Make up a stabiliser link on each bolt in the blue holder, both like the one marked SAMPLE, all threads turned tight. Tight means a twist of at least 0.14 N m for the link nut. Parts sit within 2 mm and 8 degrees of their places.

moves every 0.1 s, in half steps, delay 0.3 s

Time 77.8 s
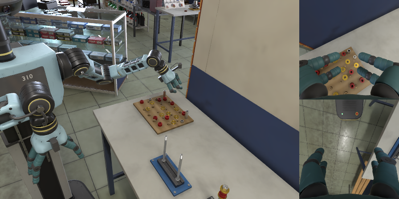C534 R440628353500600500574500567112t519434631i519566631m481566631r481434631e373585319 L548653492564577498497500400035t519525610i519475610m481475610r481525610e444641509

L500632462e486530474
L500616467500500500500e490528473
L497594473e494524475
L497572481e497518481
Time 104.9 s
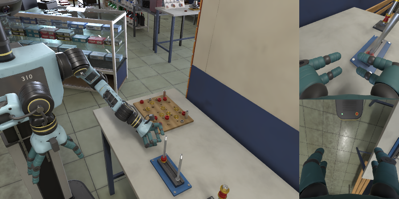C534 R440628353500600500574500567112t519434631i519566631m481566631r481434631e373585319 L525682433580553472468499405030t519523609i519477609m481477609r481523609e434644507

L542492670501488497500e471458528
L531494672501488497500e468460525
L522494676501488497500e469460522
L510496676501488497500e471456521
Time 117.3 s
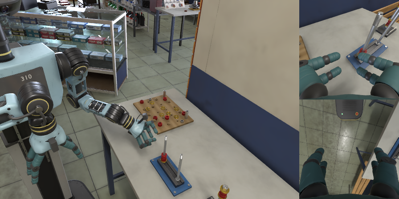C534 R440628353500600500574500567112t519434631i519566631m481566631r481434631e373585319 L518675428582556486482500402033t519525609i519475609m481475609r481524609e417659486

L593504654504520514500e570404591
L585506657504520514500e561412570
L579510661504520514500e553432547
L569514665504518514500e549446528
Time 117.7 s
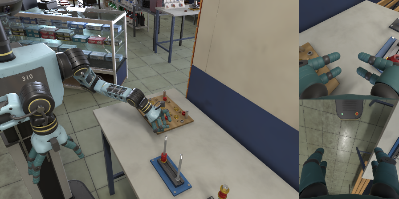C534 R440628353500600500574500567112t519434631i519566631m481566631r481434631e373586319 L536677454573565477469500405033t519525609i519475609m481475609r481524609e432644508

L559516667506518513500e550458515
L545520661506518513500
L533524652506516510500
L523528633505514508500
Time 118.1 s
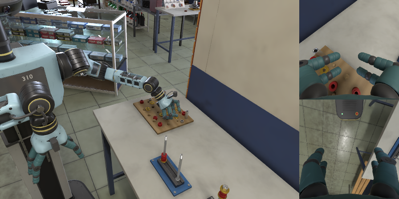C534 R440628353500600500574500567112t519434631i519566631m481566631r481434631e373585319 L549680479564571471459500409033t519525609i519475609m481475609r481524609e441634515

L513530610505512508500
L507530581
L503528553505504504500
L499522529504502502500
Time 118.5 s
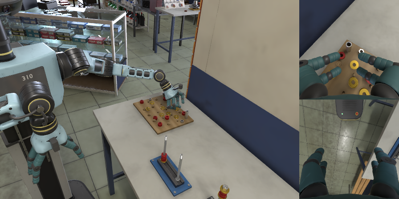C534 R440628353500600500574500567112t519434631i519566631m481566631r481434631e373585319 L554683500557575468451500413033t519525609i519475609m481475609r481524609e447631514

hold
hold
hold
hold
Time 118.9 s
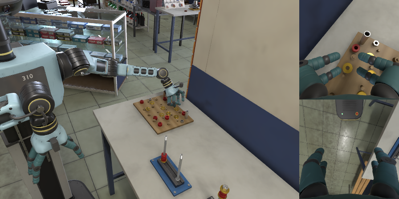C534 R440628353500600500574500567112t519434631i519566631m481566631r481434631e373585319 L556688511554577467448500415033t519525609i519475609m481475609r481524609e452631512

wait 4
L496496498
hold
hold
hold
L498506501
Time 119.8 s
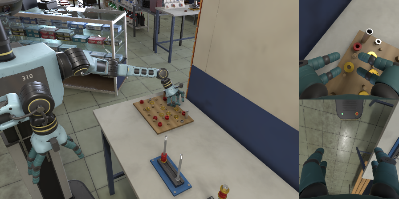C534 R440628353500600500574500567112t519434631i519566631m481566631r481434631e373585319 L556689511553578467448500415033t519525609i519475609m481475609r481524609e453631512

L498514501
L498524501
L498528501
L498528501
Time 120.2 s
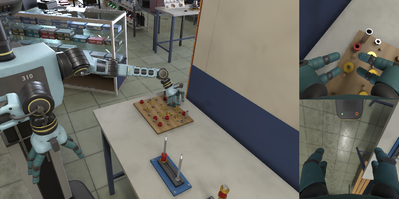C534 R440628353500600500574500567112t519434631i519566631m481566631r481434631e373585319 L556689511554578467448500415033t519525609i519475609m481475609r481524609e453631512

L497526499t500494500i500506500m500506500r500494500
L497520499t500488500i500512500m500512500r500488500
L497514499t500488500i500512500m500512500r500488500
Lt500499499i500502499m500502499r500498499
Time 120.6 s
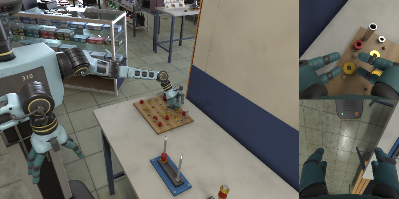C534 R440628353500600500574500567112t519434631i519566631m481566631r481434631e373585319 L556694511553578467448500415033t519525609i519475609m481475609r481524609e454633511

Lt500499498i500504497m500505497r500495497
Lt500497496i500506494m500509493r500491493
Lt500493496i500510493m500512492r500489493
Lt500495497r500489493
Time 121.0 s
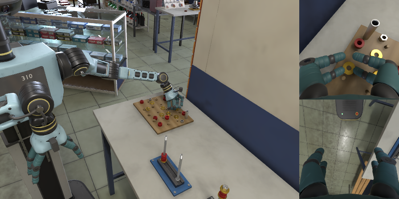C534 R440628353500600500574500567112t519434631i519566631m481566631r481434631e373585319 L556696511554578467448500415015t519516608i519484609m481483609r481517609e455634509

Li500504498
hold
Li500499502
Li500499501
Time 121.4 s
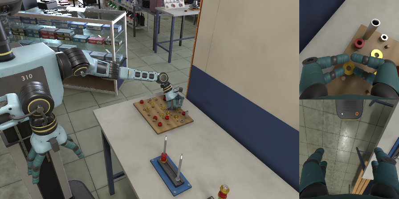C534 R440628353500600500574500567112t519434631i519566631m481566631r481434631e373585319 L556696511553578467448500415001t519510605i519493603m481483609r481517609e455634509

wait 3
L497486499
L495468496
L492448477
L483434451e464480530
L475426419499498498500
L468422390e454496520
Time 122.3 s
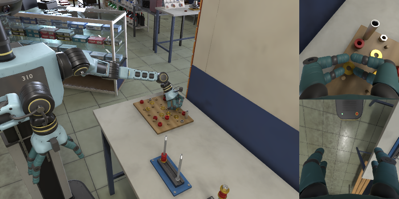C534 R440628353500600500574500567112t519434631i519566631m481566631r481434631e373585319 L556695511553578467448500415001t519510605i519493604m481483609r481517609e454633510

L465422366499498498500e458502512
L460420352498496501500e469522496
L458422344498496501500e482522490
L456422338497496499500e498518489
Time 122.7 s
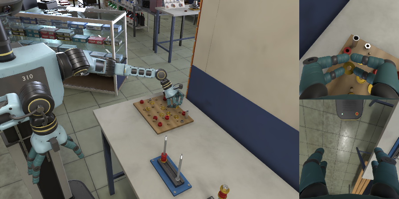C534 R440628353500600500574500567112t519434631i519566631m481566631r481434631e373586319 L553684501554578468449501414001t519510605i519493604m481483609r481517609e447631515

L455424336499496498500
L456428334499496498500
L456430334499496498500
L456432334497496499500e573486480
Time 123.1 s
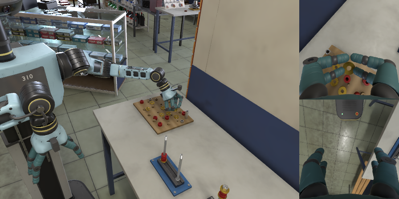C534 R440628353500600500574500567112t519434631i519566631m481566631r481434631e373585319 L547672478555578469451500413001t519510605i519493604m481483609r481517609e443633514

L456434334498496501500e591474475
L454438335498496501500e607460467
L456446341498496501500e617444461
L457454350e620424454
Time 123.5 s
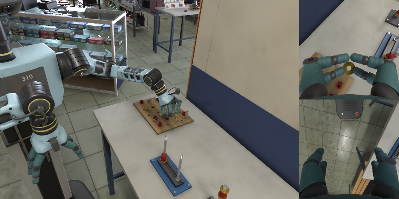C534 R440628353500600500574500567112t519434631i519566631m481566631r481434631e373585319 L540660448556578471453501412001t519510605i519493604m481483609r481517609e453632511

L462464370499496498500
L467476393
L477490422e580370461
L484502449
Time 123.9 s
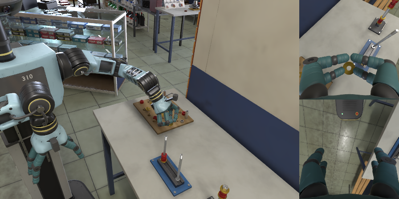C534 R440628353500600500574500567112t519434631i519566631m481566631r481434631e373585319 L534652423556578472455500410001t519510605i519493604m481483609r481517609e472622505

L490506473
L495506489499500503500
hold
hold
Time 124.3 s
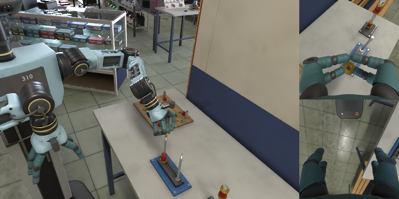C534 R440628353500600500574500567112t519434631i519566631m481566631r481434631e373585319 L530651410557577473457501410001t519510605i519493604m481483609r481517609e483603499

hold
hold
hold
hold
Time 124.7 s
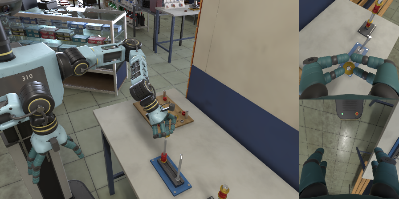C534 R440628353500600500574500567112t519434631i519566631m481566631r481434631e373585319 L530652409557578473457500410001t519510605i519493604m481483609r481517609e484598498

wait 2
L495500503
L493504504
L493508504
L495510503
L497510502
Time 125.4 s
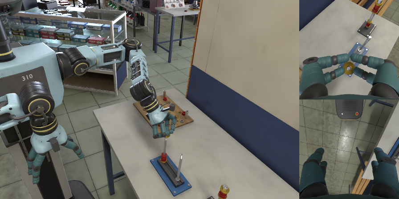C534 R440628353500600500574500567112t519434631i519566631m481566631r481434631e373585319 L530652409556578473457500410001t519510605i519493604m481483609r481517609e484599498

L497510502e502488496
hold
hold
L498502504e503492498
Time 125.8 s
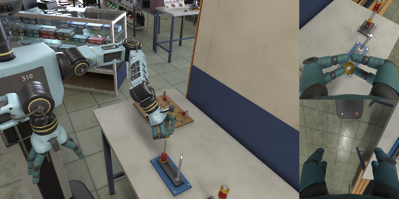C534 R440628353500600500574500567112t519434631i519566631m481566631r481434631e373585319 L530654409557578473457500410001t519510605i519493604m481483609r481517609e484598498

L500508507499498498500t500501501i500499501m500509495r500491495e493536507
L498520504t500503503i500495504m500506498r500495498e484594505
L496536500497500495500t500505504i500493505m500503500r500497500e474622507
L494550499496502490500e469618503
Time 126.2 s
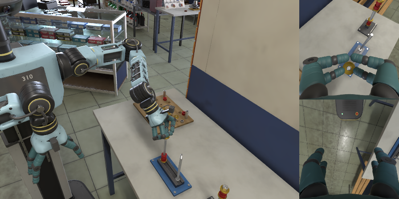C534 R440628353500600500574500567112t519434631i519566631m481566631r481434631e373585319 L530655409557578473457500410001t519510605i519493604m481483609r481517609e484598498

L493568500494502487500e458616501
L493578500494500487500e450614499
L493582500495500489500i500499501m500503499r500496498e453596497
L494578502m500504499
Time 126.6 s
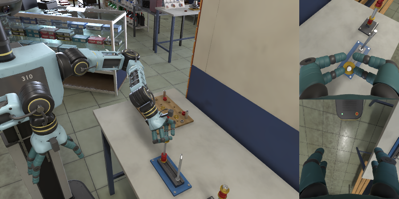C534 R440628353500600500574500567112t519434631i519566631m481566631r481434631e373585319 L530662409559575471457500410012t519514609i519486608m481483610r481517610e480617499

L496568500m500504498r500495498
L497558502m500505498e475544490
L496544500m500505497r500495497e475542490
L496530500t500506500i500494500m500499497r500501497e477536491
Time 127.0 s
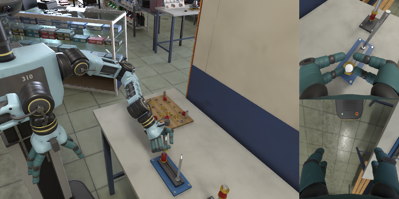C534 R440628353500600500574500567112t519434631i519566631m481566631r481434631e373585319 L530673409562572470457500410013t519515609i519486609m481483611r481517610e474628499

L496518500t500511501i500489501m500493498r500507498e484526494
Lm500491498r500509499
Lm500492500
Lm500496501r500505501
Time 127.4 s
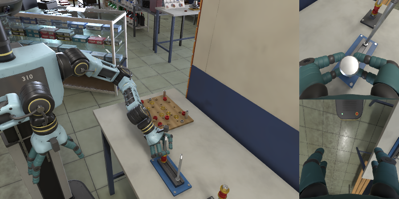C534 R440628353500600500574500567112t519434631i519566631m481566631r481434631e373585319 L530680409563572470457500410018t519517609i519483609m481483610r481517609e470634498

Lr500502501
Lm500499501
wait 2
L485492507
L468488513t500496499i500503499m500504499r500496499
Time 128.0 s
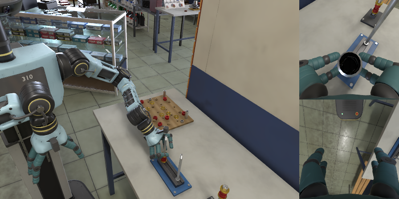C534 R440628353500600500574500567112t519434631i519566631m481566631r481434631e373585319 L530681409563572470457500410034t519525610i519475610m481475610r481525610e469636498

L447482524e465504527
L433476536i500503499e450504537
L438468559t500498499
L458462583t500496498i500504498m500504498r500496498
L499462610t500499500i500501500m500501500r500499500
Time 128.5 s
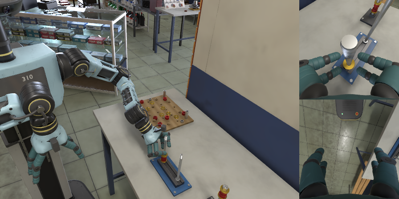C534 R440628353500600500574500567112t519434631i519566631m481566631r481434631e373585319 L525679411563572470456500410029t519522609i519477609m481477609r481523609e465636502

L539464629e411472561
L572466639501500497500t500502501m500499501r500501501e409496539
L590470644e416518518
L598474646e436530500
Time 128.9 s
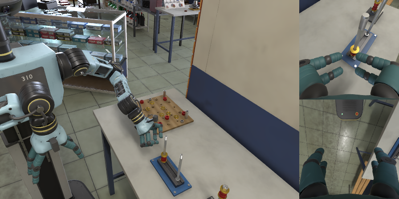C534 R440628353500600500574500567112t519434631i519566631m481566631r481434631e373585319 L519675422562572469456499410024t519519608i519479608m481480608r481520608e456632510

L600478645500500496500e465520496
L603484643e494500502
L604488640e518484505
L605494639500498496500e534476505
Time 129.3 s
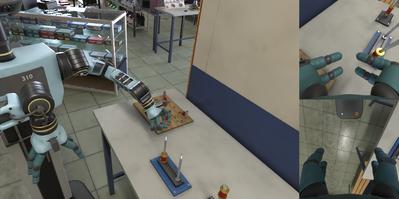C534 R440628353500600500574500567112t519434631i519566631m481566631r481434631e373585319 L532670443562572469456499410026t519521609i519479609m481479609r481521609e443633515

L606502636500498496500e545478500
L598512627e552482493
L590522616500498496500e558488487
L574534593
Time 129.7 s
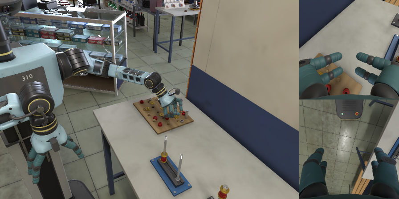C534 R440628353500600500574500567112t519434631i519566631m481566631r481434631e373585319 L550669468563571468455499411026t519521609i519479609m481479609r481521609e446631515

L556544573
L536546548
L518542529
L507528515
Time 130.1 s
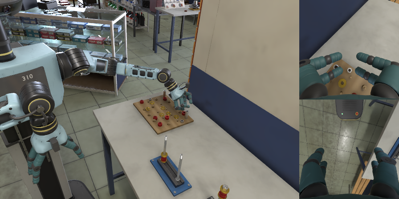C534 R440628353500600500574500567112t519434631i519566631m481566631r481434631e373586319 L565673485564570467455499411026t519521609i519479609m481479609r481521609e454630513

L502516506502500499500
hold
hold
hold
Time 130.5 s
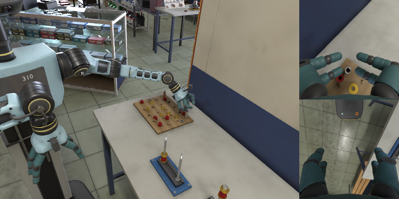C534 R440628353500600500574500567112t519434631i519566631m481566631r481434631e373586319 L568679490564570468455500411026t519521609i519479609m481479609r481521609e457631511

hold
L497508499
L496518498
L499530498
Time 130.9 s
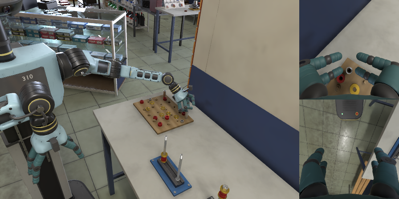C534 R440628353500600500574500567112t519434631i519566631m481566631r481434631e373586319 L568680490564570468455500411026t519521609i519479609m481479609r481521609e457631510

L499538498
L497540499
L497538499
L496530500
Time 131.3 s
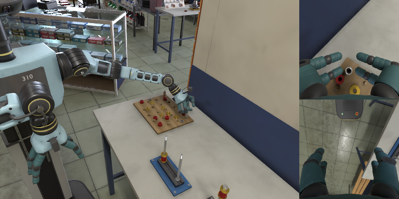C534 R440628353500600500574500567112t519434631i519566631m481566631r481434631e373586319 L569683490564570468455500411026t519521609i519479609m481479609r481521609e457632510

L496520500
L497510499
hold
hold
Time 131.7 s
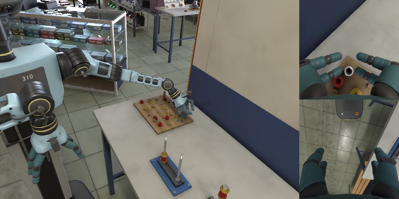C534 R440628353500600500574500567112t519434631i519566631m481566631r481434631e373585319 L569690490564570468455500411026t519521609i519479609m481479609r481521609e458634507

Lt500495500i500505500m500505500r500495500
hold
Lt500495500i500505500m500505500r500495500
Lt500495500i500505500m500505500r500495500
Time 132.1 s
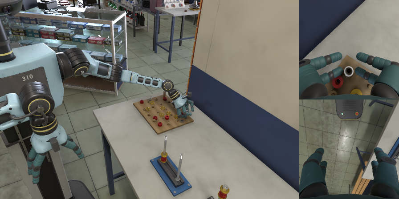C534 R440628353500600500574500567112t519434631i519566631m481566631r481434631e373586319 L569691490564570468455500411026t519521609i519479609m481479609r481521609e458635507

Lt500498499i500503499m500503499r500497499
Lt500495497i500508495m500508495r500492495
Lt500493494i500511491m500512491r500488491
Lt500494496i500510493m500511492r500489492
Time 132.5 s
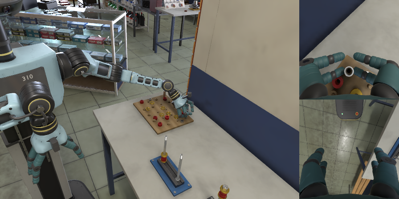C534 R440628353500600500574500567112t519434631i519566631m481566631r481434631e373586319 L569691490564570468455500411014t519515609i519485609m481485609r481515609e458635507

Lt500498498i500504497m500508494r500491494
Lt500504504i500493507m500500502r500500502
Li500492507
hold
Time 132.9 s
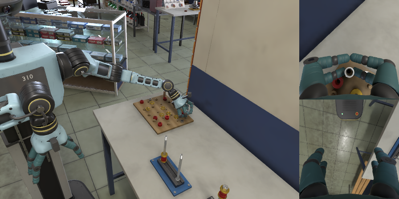C534 R440628353500600500574500567112t519434631i519566631m481566631r481434631e373586319 L569691490564570468455500411000t519509605i519495602m481487607r481513608e458635507

Lm500501501r500498500
L497496499
L497482499m500502500r500497499
L495466496m500503499
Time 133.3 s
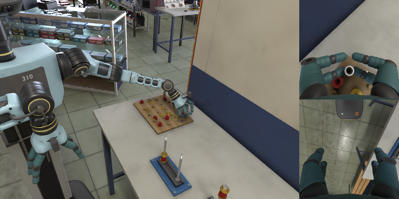C534 R440628353500600500574500567112t519434631i519566631m481566631r481434631e373585319 L569690490564570468455500411009t519513609i519488608m481485610r481515610e458635507

L487446480
L478432457r500497498e481472529
L464422428m500504498
L452416402
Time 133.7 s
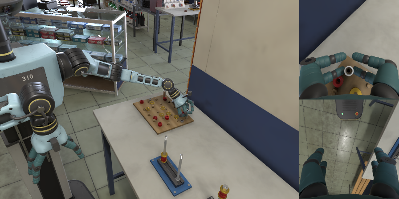C534 R440628353500600500574500567112t519434631i519566631m481566631r481434631e373586319 L569688490564570468455500411010t519513609i519487609m481485611r481514610e458634508

L443414380m500504497
L436412365r500496497
L432412356m500504497
L430414353497498499500e510498496
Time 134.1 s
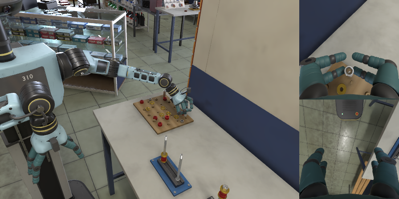C534 R440628353500600500574500567112t519434631i519566631m481566631r481434631e373585319 L563676479564570468455501410010t519513609i519487609m481486611r481514610e454630512

L429418351m500504497r500496497e527496490
L428420349e542490485
L427424348e562482477
L427428348r500495497e579468471
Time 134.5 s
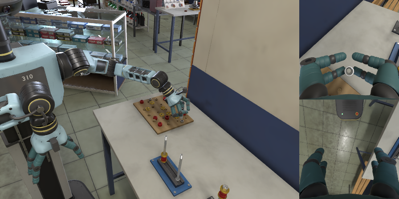C534 R440628353500600500574500567112t519434631i519566631m481566631r481434631e373585319 L553663456565570469456501410010t519513609i519487609m481486610r481514610e452630513

L428436354500500500500m500505497e593452464
L432444363r500495496e600434460
L441456381e596420458
L448470400e588404456
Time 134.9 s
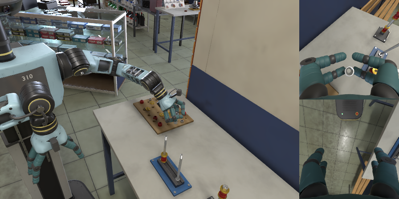C534 R440628353500600500574500567112t519434631i519566631m481566631r481434631e373585319 L541651429565569469457500410010t519513609i519487609m481486610r481514610e464626509

L461486428
L471500450m500505496
L483506473498500501500r500494496
hold
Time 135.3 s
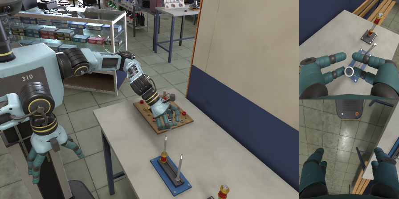C534 R440628353500600500574500567112t519434631i519566631m481566631r481434631e373585319 L534645413565569469457501410010t519513609i519487609m481486610r481514609e475616504

hold
Lr500494497
hold
Lm500506497
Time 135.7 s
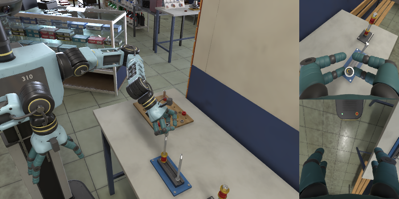C534 R440628353500600500574500567112t519434631i519566631m481566631r481434631e373585319 L532646409565569469457500410010t519513609i519487609m481486609r481514609e481607501

hold
Le500514496
Le494544494
Lr500493496e486576490
Le478602483
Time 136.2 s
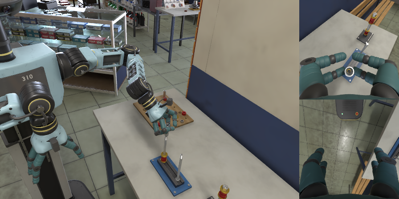C534 R440628353500600500574500567112t519434631i519566631m481566631r481434631e373585319 L532646408565569469457500410010t519513609i519487609m481486609r481514609e481607501

Le472618471
Le464624459
Le459626448
Le455620436
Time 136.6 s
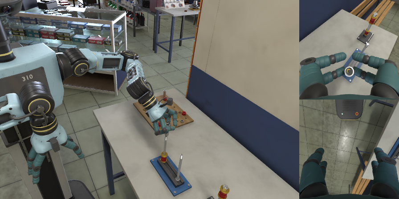C534 R440628353500600500574500567112t519434631i519566631m481566631r481434631e373585319 L532646409565569469457500410010t519513609i519487609m481486609r481513609e479616500

Lm500507496e456600438
L494502502
L492506503
L492508503r500493496
